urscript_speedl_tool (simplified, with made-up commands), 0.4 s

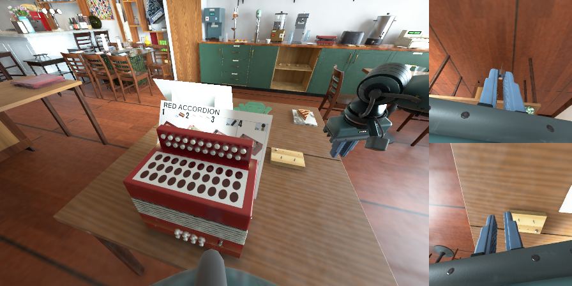R 354 302 342, 17 97 17, -99 16 4, 13. L -725 150 279, -36 90 23, -53 1 -85, 11. Base. Head -1 38. Camera 520, 0 62 79, 100 0 0

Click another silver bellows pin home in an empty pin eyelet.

right: speedl(in_tool([0.130, 0.158, -0.109, 0.01, 0.42, 0.88]), a=5)
right: rq_move(228)
left: speedl(in_tool([0.211, -0.122, 0.048, 0.03, 0.63, -0.11]), a=5)
left: rq_move(254)
set_base([0.000, 0.000, 0.000])
set_head([0.00, 0.00])
